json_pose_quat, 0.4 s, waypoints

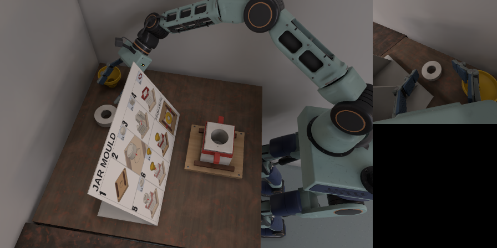R 775 -92 110, 53 58 -62, 73 -68 0, 102. Base. Camera 454 469 893, 3 -51 -86, -99 -14 4
{"arm": {"position": [0.775, -0.092, 0.110], "rotation": [0.176, -0.825, -0.360, -0.398], "gripper": 0.102}, "base": [0.000, 0.000, 0.000]}

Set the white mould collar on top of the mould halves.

{"arm": {"position": [0.772, -0.066, 0.068], "rotation": [0.193, -0.808, -0.398, -0.390]}}
